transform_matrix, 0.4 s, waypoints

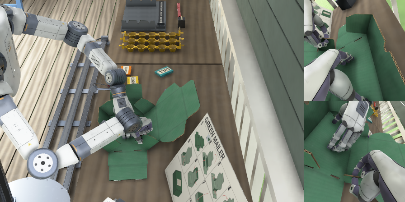R 575 -206 59, 22 -2 -98, 31 95 5, 0, tips 14 36 107, 19 50 108, 7 45 66, -9 40 60, -21 40 54. L 509 -63 15, 1 -2 -100, -14 99 -2, 96, tips 15 11 122, 21 -106 124, 5 -107 124, -13 -107 122, -28 -104 102. Base. Camera 408 -1395 1135, 14 79 -59, 98 -18 -1
right matrix: -0.925 0.312 0.218 0.575 0.314 0.949 -0.025 -0.206 -0.215 0.045 -0.976 0.059; gripper: 0.000; thumb: 0.014 0.036 0.107; index: 0.019 0.050 0.108; middle: 0.007 0.045 0.066; ring: -0.009 0.040 0.060; little: -0.021 0.040 0.054
left matrix: -0.991 -0.137 0.008 0.509 -0.137 0.990 -0.023 -0.063 -0.005 -0.024 -1.000 0.015; gripper: 0.096; thumb: 0.015 0.011 0.122; index: 0.021 -0.106 0.124; middle: 0.005 -0.107 0.124; ring: -0.013 -0.107 0.122; little: -0.028 -0.104 0.102
base: 0.000 0.000 0.000

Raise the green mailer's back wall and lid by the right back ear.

right matrix: -0.927 0.313 0.206 0.547 0.316 0.949 -0.024 -0.203 -0.202 0.043 -0.978 0.037; thumb: 0.021 0.053 0.096; index: 0.022 0.035 0.097; middle: 0.007 0.045 0.063; ring: -0.010 0.041 0.057; little: -0.021 0.041 0.051
left matrix: -0.990 -0.138 -0.009 0.508 -0.138 0.990 0.005 -0.059 0.008 0.006 -1.000 -0.005; gripper: 0.087; thumb: 0.014 0.008 0.123; middle: 0.003 -0.104 0.127; little: -0.028 -0.105 0.102
